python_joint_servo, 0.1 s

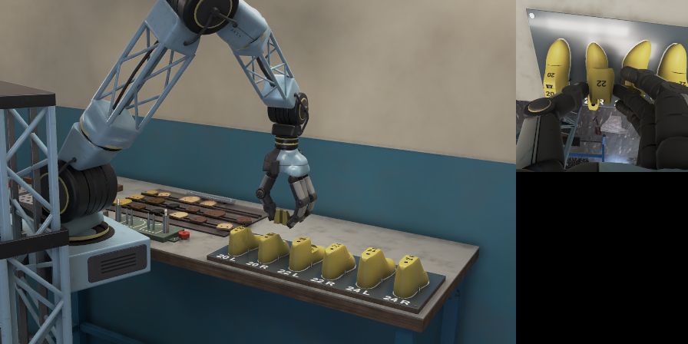R joints 70 34 70 121 -41 53 93, 566 -130 124, 0 0 -100, 34 -94 0, 33, tips 0 -31 176, 30 35 178, 0 25 179, -30 35 178. Torso joints 454. Base. Camera -521 -1236 594, 65 72 -23, 75 -66 3
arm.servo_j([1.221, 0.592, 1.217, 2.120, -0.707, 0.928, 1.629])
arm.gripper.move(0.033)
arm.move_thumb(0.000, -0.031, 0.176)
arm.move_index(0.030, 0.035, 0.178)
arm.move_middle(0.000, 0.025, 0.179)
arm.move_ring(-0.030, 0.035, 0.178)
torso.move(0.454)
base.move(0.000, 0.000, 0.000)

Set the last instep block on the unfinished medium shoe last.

arm.servo_j([1.260, 0.623, 1.183, 2.061, -0.730, 0.956, 1.580])
arm.gripper.move(0.018)
arm.move_thumb(0.000, -0.024, 0.175)
arm.move_middle(0.000, 0.014, 0.176)
